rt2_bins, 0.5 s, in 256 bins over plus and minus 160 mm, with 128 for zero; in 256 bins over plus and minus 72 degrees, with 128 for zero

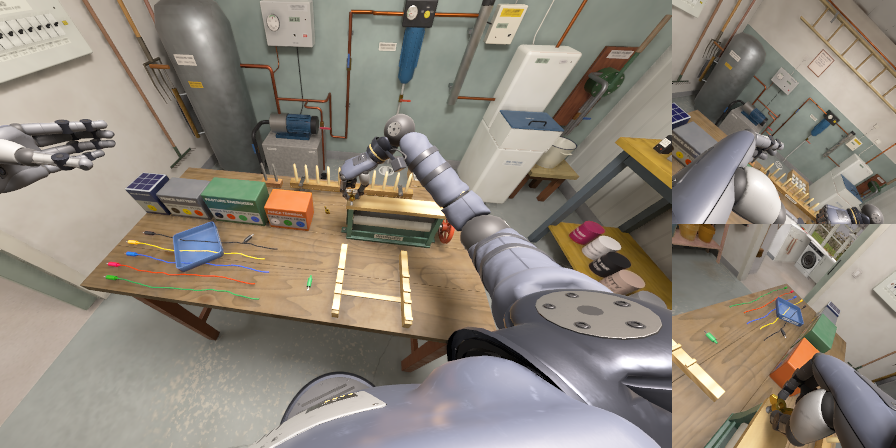R 572 -254 198, 0 0 -100, 31 95 0, 5, tips 15 33 124, 15 62 125, 6 44 67, -10 41 60, -21 41 54. L 542 206 483, 6 -98 -20, -100 -7 3, 96, tips 15 12 123, 21 -106 124, 4 -106 125, -13 -107 122, -28 -104 102. Base. Camera 122 -28 665, 60 -23 -77, -36 -93 0

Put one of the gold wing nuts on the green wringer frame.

0 127 128 124 128 128 128 255 128 128 128 128 128 128 128 128 128 128 128 128 128 128 128 128 128 128 128 128 128 0 128 128 128 128 128 128 128 128 128 128 128 128 128 128 128 128 128 128
